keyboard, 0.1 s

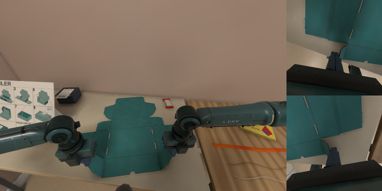R 123 469 245, -8 100 -1, 99 8 10, 0. L -217 470 209, 8 100 2, 99 -8 10, 0. Base. Camera 526, 0 58 82, 100 0 0

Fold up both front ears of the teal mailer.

R> a8 r3 s1 j1 L> d8 r3 w1 l1 z5
